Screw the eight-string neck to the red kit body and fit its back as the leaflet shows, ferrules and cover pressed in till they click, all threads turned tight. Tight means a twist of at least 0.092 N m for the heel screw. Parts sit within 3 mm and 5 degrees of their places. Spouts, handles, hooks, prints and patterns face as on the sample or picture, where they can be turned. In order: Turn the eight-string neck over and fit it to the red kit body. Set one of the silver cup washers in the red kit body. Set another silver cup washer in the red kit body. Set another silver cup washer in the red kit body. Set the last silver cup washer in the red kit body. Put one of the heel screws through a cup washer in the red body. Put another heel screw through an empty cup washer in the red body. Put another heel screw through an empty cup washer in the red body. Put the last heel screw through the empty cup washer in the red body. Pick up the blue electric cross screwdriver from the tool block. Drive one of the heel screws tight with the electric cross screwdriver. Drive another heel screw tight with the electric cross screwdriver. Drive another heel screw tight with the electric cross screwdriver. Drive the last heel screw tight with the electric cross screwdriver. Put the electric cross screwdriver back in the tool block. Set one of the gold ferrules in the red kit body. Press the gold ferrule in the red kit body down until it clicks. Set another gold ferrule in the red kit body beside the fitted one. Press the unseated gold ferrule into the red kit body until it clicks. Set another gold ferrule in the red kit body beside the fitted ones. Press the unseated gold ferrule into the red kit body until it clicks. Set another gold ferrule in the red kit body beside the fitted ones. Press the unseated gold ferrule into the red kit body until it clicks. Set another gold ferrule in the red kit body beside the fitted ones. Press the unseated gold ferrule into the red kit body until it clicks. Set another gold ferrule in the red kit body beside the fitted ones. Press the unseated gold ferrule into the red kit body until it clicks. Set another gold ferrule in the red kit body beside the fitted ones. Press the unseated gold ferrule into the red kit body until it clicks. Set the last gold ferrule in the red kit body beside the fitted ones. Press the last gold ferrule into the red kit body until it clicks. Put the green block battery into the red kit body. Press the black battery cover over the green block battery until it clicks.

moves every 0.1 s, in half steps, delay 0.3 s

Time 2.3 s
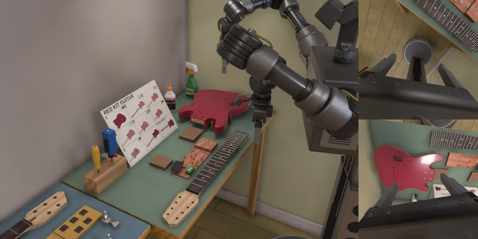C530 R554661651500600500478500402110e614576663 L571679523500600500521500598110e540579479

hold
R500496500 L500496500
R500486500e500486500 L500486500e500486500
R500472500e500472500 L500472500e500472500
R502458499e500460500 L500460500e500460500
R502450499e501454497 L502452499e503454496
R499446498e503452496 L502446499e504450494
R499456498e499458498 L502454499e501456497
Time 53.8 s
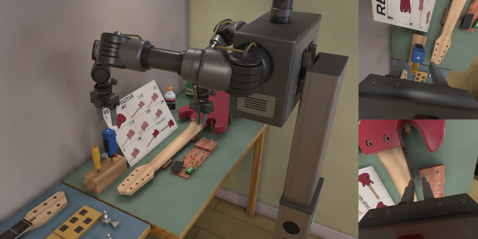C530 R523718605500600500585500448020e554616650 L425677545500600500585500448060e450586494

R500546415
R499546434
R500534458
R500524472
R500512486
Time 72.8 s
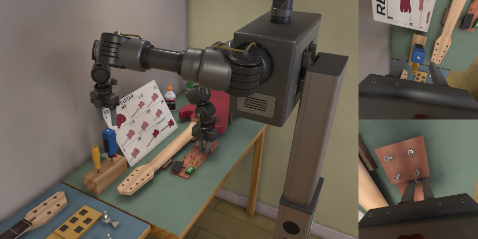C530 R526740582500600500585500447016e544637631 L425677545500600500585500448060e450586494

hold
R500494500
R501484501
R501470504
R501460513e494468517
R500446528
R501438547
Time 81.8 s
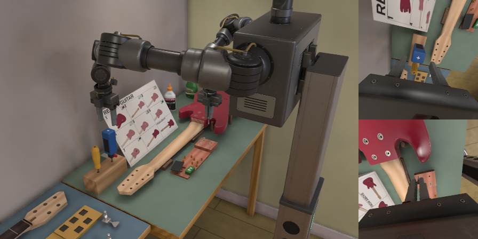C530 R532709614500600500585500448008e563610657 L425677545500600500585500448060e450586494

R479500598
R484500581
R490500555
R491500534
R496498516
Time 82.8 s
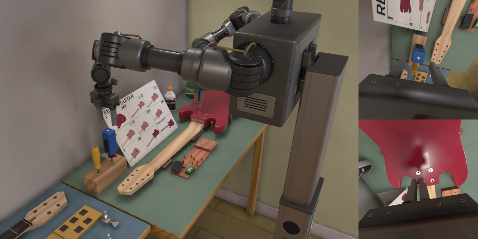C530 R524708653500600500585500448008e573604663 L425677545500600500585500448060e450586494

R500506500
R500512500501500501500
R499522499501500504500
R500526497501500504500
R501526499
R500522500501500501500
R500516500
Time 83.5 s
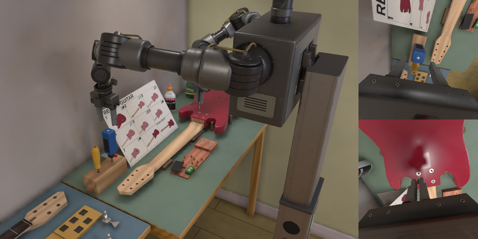C530 R524711653499600501585501448008e573606662 L425677545500600500585500448060e450586494

R500512500
R500508500
R500506500
hold
hold
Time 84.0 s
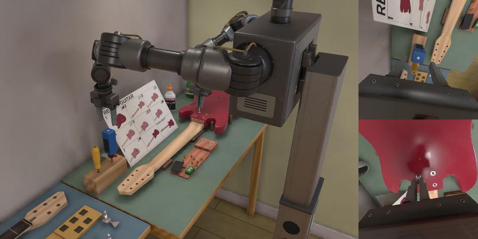C530 R524716653497600501585503448008e573609662 L425677546500600500585500448060e450586494

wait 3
R500502500
R500508500
R501516499
R501520499e493506496
R500520500
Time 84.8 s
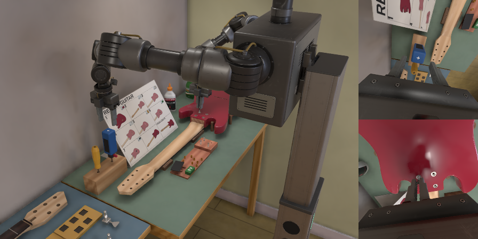C530 R524718653497600501585503448008e573610661 L425677545500600500585500448060e450586494

R499514499
R500510497
R500506500
hold
R499500499499500501510
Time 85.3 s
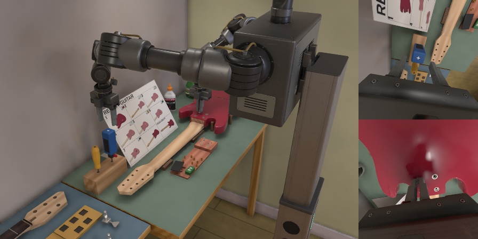C530 R524722652497600501585503448008e571612660 L425677546500600500585500448060e450586494

R500500500499500501508
hold
hold
hold
hold
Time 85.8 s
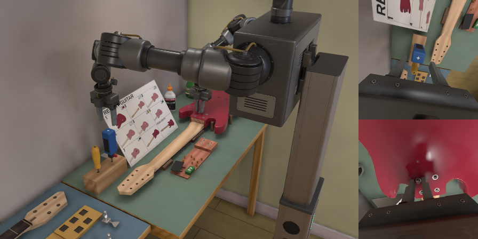C530 R524723652497600501585503448018e571613660 L425677546500600500585500448060e450586494

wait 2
R500496500
R501492499
R500486494
R500484486
R501484467
R506486449501500499503
R507486425500500497500
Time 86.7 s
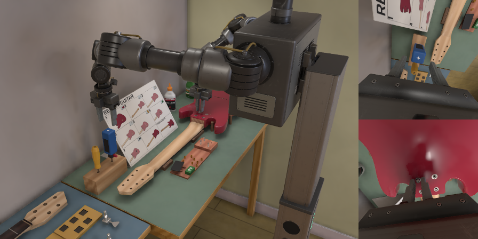C530 R524721652497600501585503448016e572612661 L425677546500600500585500448060e450586494

R506490407
R509498390499500499500
R510506380499500499500e453520473
R509514384499500499500e445528465
R509520393499500496500e444532460
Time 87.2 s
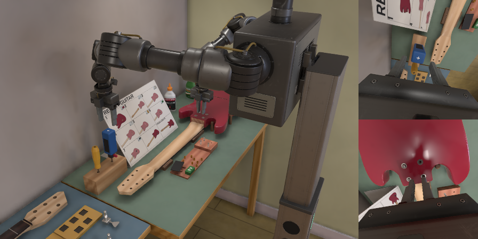C530 R525718637498600501585502448019e569612660 L425677546500600500585500448060e450586494

R509524410e453536462
R506524429e463532466
R507522453
R504518470
hold
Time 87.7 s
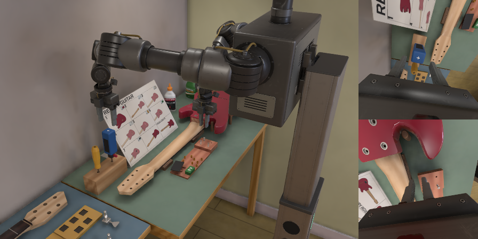C530 R527721609500600500585500448019e557619651 L424677545500600500585500448060e450586494

hold
R500500500
hold
hold
hold
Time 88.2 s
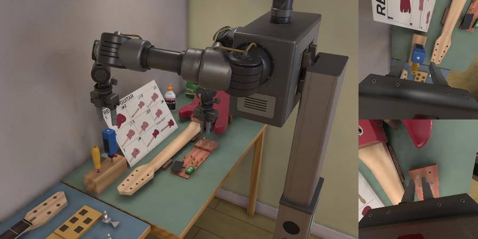C530 R528725602500600500585500448019e553623647 L425677546500600500585500448060e450586494

R499506501
R499512501
R499520501
R499526501
R497526500
R497522500
R500516500
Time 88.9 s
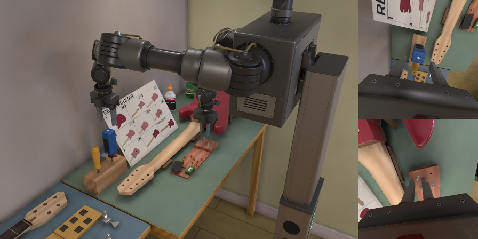C530 R527728602500600500585500448019e554625646 L425677545500600500585500448060e450586494

R501510499
R500504500
hold
hold
R500498500500500500481
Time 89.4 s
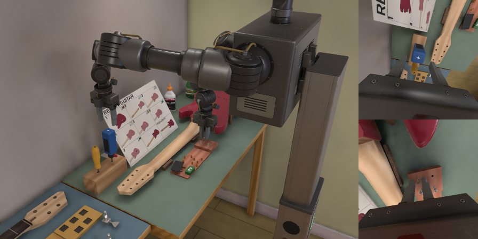C530 R527733602500600500585500448019e554628645 L425677545500600500585500448060e450586494

hold
R500500500
hold
hold
hold
R500492500
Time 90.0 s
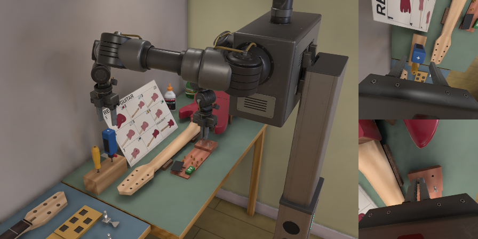C530 R527733602500600500585500448008e554629645 L425677545500600500585500448060e450586494

R500480500
R500464500
R501450501
R503436508e499452518
R503428520e504444524
R506432540e520440534
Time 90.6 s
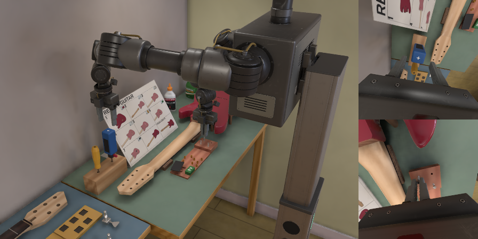C530 R527728602500600500585500448008e554626646 L425677546500600500585500448060e450586494

R508442559
R511458585
R514472605
R515486617
R517496616
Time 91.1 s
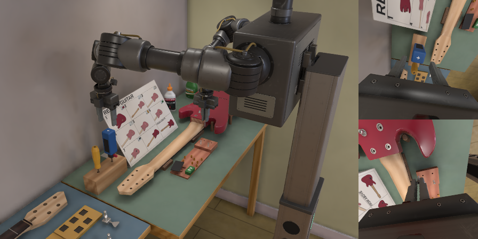C530 R528711612500600500585500448008e558613654 L424677545500600500585500448060e450586494

R512500600
R511500582e537486514
R507500558e524484510
R504500538
R501498518
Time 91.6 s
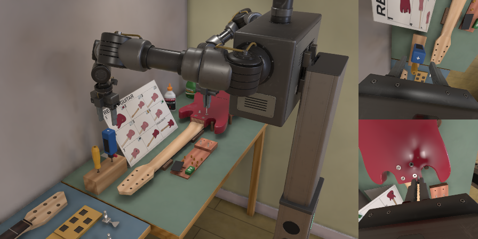C530 R532709640500600500585500448008e576606663 L425677546500600500585500448060e450586494

hold
R500500500
hold
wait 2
R501508499
R501518499
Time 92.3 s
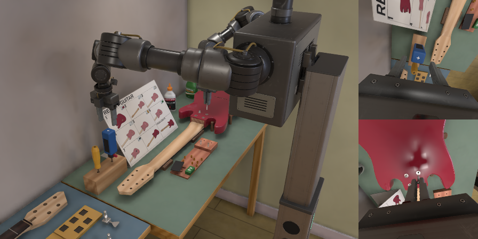C530 R533709647500600500585500448008e580604665 L425677545500600500585500448060e450586494

R500528500
R499530499
R499528499
R499520499
R500512500
R501506499
